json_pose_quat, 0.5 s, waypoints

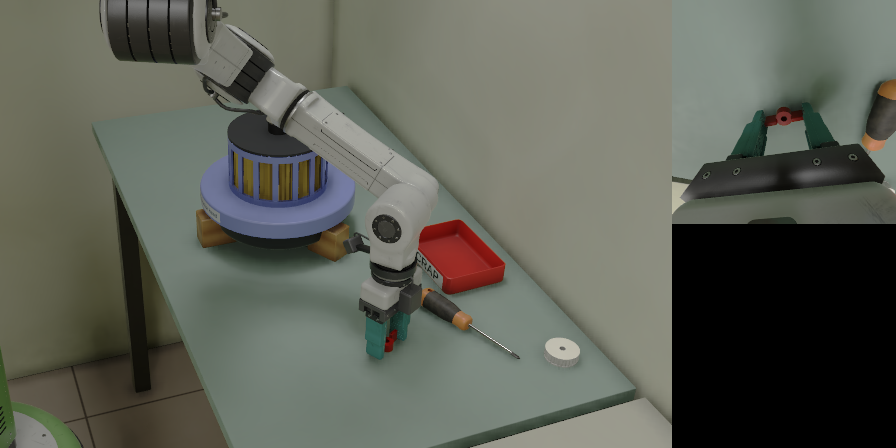R 580 211 17, 0 0 -100, 42 91 0, 50. Base. Camera 760 -981 998, -18 82 -54, 97 24 3
{"arm": {"position": [0.580, 0.211, 0.017], "rotation": [0.001, -0.215, -0.977, 0.001], "gripper": 0.050}, "base": [0.000, 0.000, 0.000]}

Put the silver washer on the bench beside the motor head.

{"arm": {"position": [0.580, 0.211, 0.026], "rotation": [-0.002, -0.214, -0.977, 0.000], "gripper": 0.065}}
